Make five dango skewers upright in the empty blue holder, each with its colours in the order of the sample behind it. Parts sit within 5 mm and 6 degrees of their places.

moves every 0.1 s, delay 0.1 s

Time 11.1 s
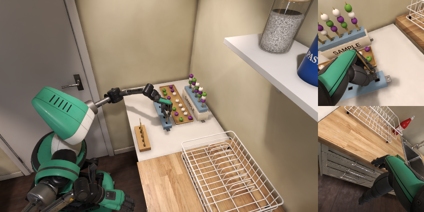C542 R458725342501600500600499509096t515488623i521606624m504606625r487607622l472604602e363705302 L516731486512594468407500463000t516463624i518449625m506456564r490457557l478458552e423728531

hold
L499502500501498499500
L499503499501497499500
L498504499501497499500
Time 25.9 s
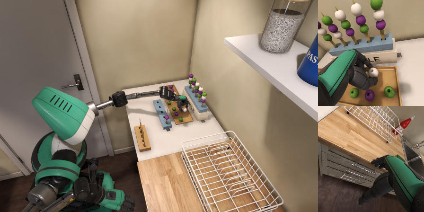C542 R458725342501600500600499509096t515488623i521606624m504606625r487607622l472604602e363705302 L545737509531593482424513436014t515475624i515436625m506456568r490459561l479460555e433726519

L464468483500505501500
L463468482500505501500
L462468482500506501500i501505499r500499499l500499499e487490515
L462469482500506500500t501494499i501506499m500500499e487489514
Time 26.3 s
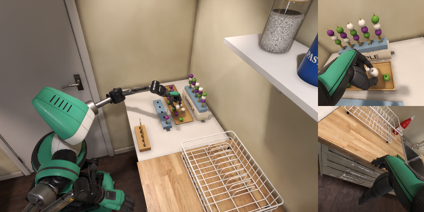C542 R458725342501600500600499509096t515488623i521606624m504606625r487607622l472604602e363705302 L531724501530593480420513441014t515475624i515436625m506456568r490459561l479460555e428724526

L464470483500505501500i501507498m500500498r500499498l500499499
L467473484499505501500t501492499i501507498l500500498
L475479488499504501500i501507498m500499498r500499498
L483486492500503501500m500499498l500500499
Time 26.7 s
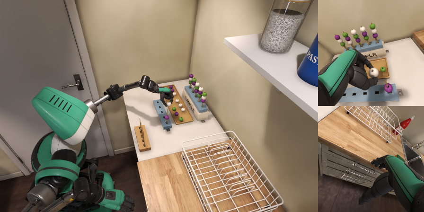C542 R458725342501600500600499509096t515488623i521606624m504606625r487607622l472604602e363705302 L518713495529593478416513447013t515475624i515437625m506456567r490458559l478459554e424720531

L491493496t500493499i500506499
L497498498t500495499i500504499m500501500
Lm500501502r500501501l501500501
hold
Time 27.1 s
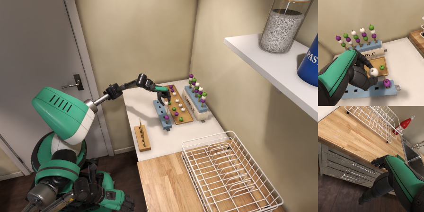C542 R458725342501600500600499509096t515488623i521606624m504606625r487607622l472604602e363705302 L513709492527593477415512449013t515475624i515437626m506456565r490457558l478459553e423719531

L500500499m500500502r500501502
L502500492499500499500
L504501485498500499500
L504502484
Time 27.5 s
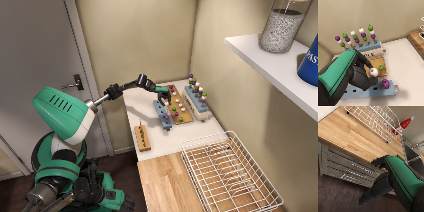C542 R458725342501600500600499509096t515488623i521606624m504606625r487607622l472604602e363705302 L514709490528593476415513449013t515475624i515436625m507456567r490459560l479459554e423719531

L503502487
L502502494
L500503498
L500505500
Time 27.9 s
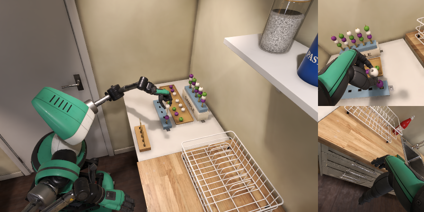C542 R458725342501600500600499509096t515488623i521606624m504606625r487607622l472604602e363705302 L515710486528593476415512449013t515475624i515436625m507456567r490459560l479459554e426719528

L500506500
L500511500
L499516500
L499525500e493510509
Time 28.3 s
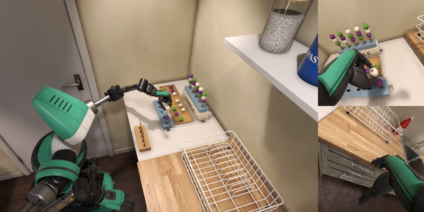C542 R458725342501600500600499509096t515488623i521606624m504606625r487607622l472604602e363705302 L515714486528593476415512449013t515475624i515436625m507456567r490459560l479459554e425720529

L499529501
L499527500
L499519500
L499510500
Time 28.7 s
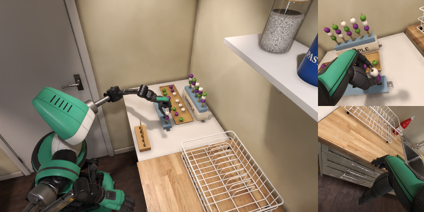C542 R458725342501600500600499509096t515488623i521606624m504606625r487607622l472604602e363706302 L515725486528593476415512449013t515475624i515436625m507456567r490459560l479459554e422725532

hold
hold
L500500500t500497499i500504499l500500501
L500501500t500499500i500501500l500500501
Lt500501500i500499500l500500499
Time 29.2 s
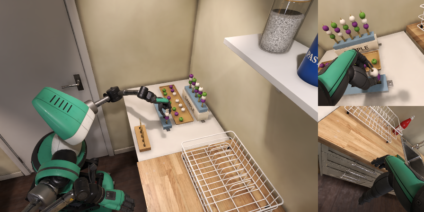C542 R458725342501600500600499509096t515488623i521606624m504606625r487607622l472604602e363706302 L515727486528593476415512449013t515475624i515436625m507456567r490459560l479459554e422727533

Lt500501500i500498500l500500499
L500498500t500502500i500498500
L499496501t500502500i500498500
L495495507t500505500i500493500m500500501r500500501l500500501
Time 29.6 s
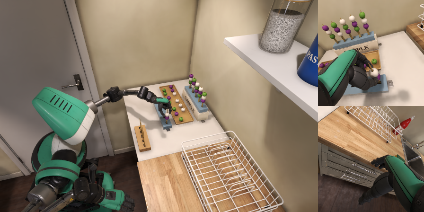C542 R458725342501600500600499509096t515488623i521606624m504606625r487607622l472604602e363706302 L515727486528593476415512449017t515477624i515434626m506456568r490459560l478460554e422727533

L493495514t500510500i500488500m500501503r500500502l500500502
L495497521499501500500t501508500i500489500m500500505r500502503
L502501526499502501500t501504500r500502503l500500502
L516509527499504503500t500501500m500500503r500501503
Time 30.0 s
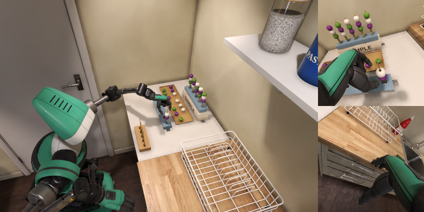C542 R458725342501600500600499509096t515488623i521606624m504606625r487607622l472604602e363706302 L513726493528593475415512449031t515485625i515422626m506457571r490460563l478460555e419727536

L529516524499506504500m500500502l500500502
L538522516499507505500e515501486
L541523508499507505500r500499501l501501503e521499479
L540521500499506504500e524498474
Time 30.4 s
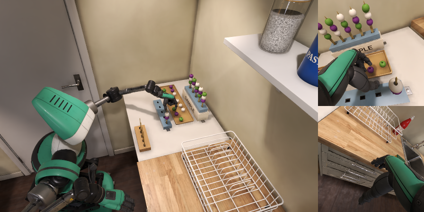C542 R458725342501600500600499509096t515488623i521606624m504606625r487607622l472604602e363706302 L525733501519594471410505457032t515486625i515421626m506457574r490460565l478460558e421728534

L536519495499505503500
L528513494500504502500
L518508495500503501500
L509503497
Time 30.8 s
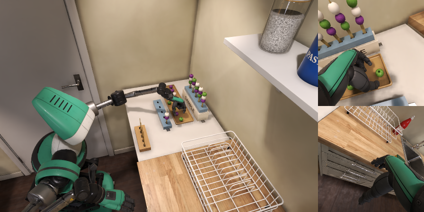C542 R458725342501600500600499509096t515488623i521606624m504606625r487607622l472604602e363705302 L538740500512594469407500464032t515486625i515421626m506456574r491460566l479461560e431727523

hold
hold
hold
L501506498t500497500i500503500
L502513495t500495500i500505500
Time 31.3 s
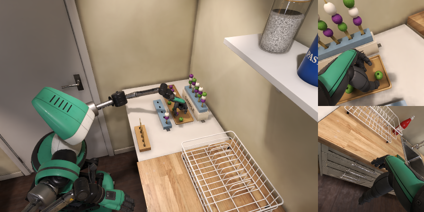C542 R458725342501600500600499509096t515488623i521606624m504606625r487607622l472604602e363705302 L540741500512594469407500464032t515486625i515421626m506456574r491460566l479461560e432726520

L502518494t500495500i500506500
L501518495t500495500i500506500
L500516497t500495500i500506500
L500513499t500496500i500506500
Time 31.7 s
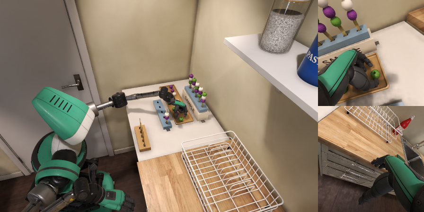C542 R458725342501600500600499509096t515488623i521606624m504606625r487607622l472604602e363705302 L540747498512594469407500464024t515481625i515427626m507456574r491460566l479461560e432730520

L500507500t500495500i500506500
Lt500495500i500506500
Lt500495500i500506500
Lt500499500i500502500
